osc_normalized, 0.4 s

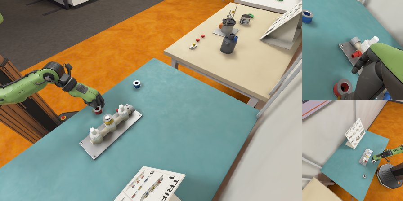R 467 -249 57, 0 0 -100, 95 -32 0, 31, tips 15 15 124, 15 79 125, 7 43 74, -10 40 66. Base. Camera 695 -739 641, 4 63 -77, 99 -12 -4

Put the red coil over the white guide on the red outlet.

[-0.002, -0.002, -0.162, 0.002, 0.004, 0.035, 0.36, 0.000, 0.000, 0.000, 0.000, 0.000, 0.000, 0.000, 0.000, 0.000, 0.000, 0.000, 0.000, 0.000, 0.000, 0.000]
